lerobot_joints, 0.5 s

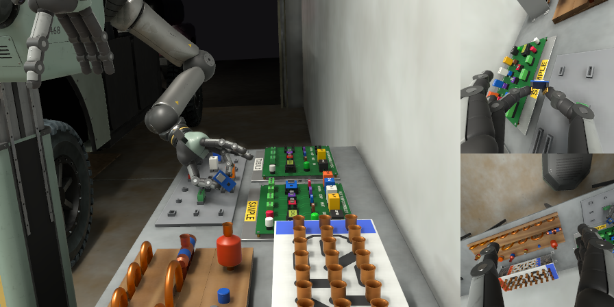R joints 160 58 -143 124 -84 32 51, 404 -359 374, 0 0 -100, 0 100 0, 126, tips 0 -75 145, 23 74 147, 0 74 147, -23 74 147. L joints 40 42 -108 120 53 -47 76, 469 47 73, 80 -35 -49, -60 -43 -67, 21, tips 0 22 145, 23 -78 145, 0 -17 145, -23 -78 145. Torso joints 760. Base. Camera 928 -999 448, -37 89 -27, 93 37 -6
{"right_j1.pos": 160.3, "right_j2.pos": 58.3, "right_j3.pos": -142.7, "right_j4.pos": 123.5, "right_j5.pos": -83.8, "right_j6.pos": 32.1, "right_j7.pos": 51.0, "right_grip.pos": 100, "right_thumb_x.pos": 0.0, "right_thumb_y.pos": -75.3, "right_thumb_z.pos": 145.1, "right_index_x.pos": 23.0, "right_index_y.pos": 73.7, "right_index_z.pos": 146.7, "right_middle_x.pos": 0.0, "right_middle_y.pos": 73.7, "right_middle_z.pos": 146.7, "right_ring_x.pos": -23.0, "right_ring_y.pos": 73.7, "right_ring_z.pos": 146.7, "left_j1.pos": 39.9, "left_j2.pos": 42.1, "left_j3.pos": -107.9, "left_j4.pos": 120.3, "left_j5.pos": 53.1, "left_j6.pos": -46.8, "left_j7.pos": 75.9, "left_grip.pos": 17, "left_thumb_x.pos": 0.0, "left_thumb_y.pos": 21.8, "left_thumb_z.pos": 144.6, "left_index_x.pos": 23.0, "left_index_y.pos": -78.0, "left_index_z.pos": 144.8, "left_middle_x.pos": 0.0, "left_middle_y.pos": -17.1, "left_middle_z.pos": 145.3, "left_ring_x.pos": -23.0, "left_ring_y.pos": -78.4, "left_ring_z.pos": 144.7, "t1.pos": 759.7, "forward.pos": 0.0, "left.pos": 0.0, "turn_left.pos": 0.0}

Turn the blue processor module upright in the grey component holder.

{"right_j1.pos": 160.2, "right_j2.pos": 58.2, "right_j3.pos": -142.7, "right_j4.pos": 123.5, "right_j5.pos": -83.8, "right_j6.pos": 32.1, "right_j7.pos": 50.9, "right_grip.pos": 100, "right_thumb_x.pos": 0.0, "right_thumb_y.pos": -75.3, "right_thumb_z.pos": 145.1, "right_index_x.pos": 23.0, "right_index_y.pos": 73.6, "right_index_z.pos": 146.8, "right_middle_x.pos": 0.0, "right_middle_y.pos": 73.6, "right_middle_z.pos": 146.8, "right_ring_x.pos": -23.0, "right_ring_y.pos": 73.6, "right_ring_z.pos": 146.8, "left_j1.pos": 31.4, "left_j2.pos": 41.4, "left_j3.pos": -103.0, "left_j4.pos": 115.5, "left_j5.pos": 57.1, "left_j6.pos": -35.0, "left_j7.pos": 115.5, "left_grip.pos": 5, "left_thumb_x.pos": 0.0, "left_thumb_y.pos": 14.8, "left_thumb_z.pos": 142.4, "left_index_x.pos": 23.0, "left_index_y.pos": -78.6, "left_index_z.pos": 144.7, "left_middle_x.pos": 0.0, "left_middle_y.pos": -6.9, "left_middle_z.pos": 141.6, "left_ring_x.pos": -23.0, "left_ring_y.pos": -78.6, "left_ring_z.pos": 144.5, "t1.pos": 759.7, "forward.pos": 0.0, "left.pos": 0.0, "turn_left.pos": 0.0}
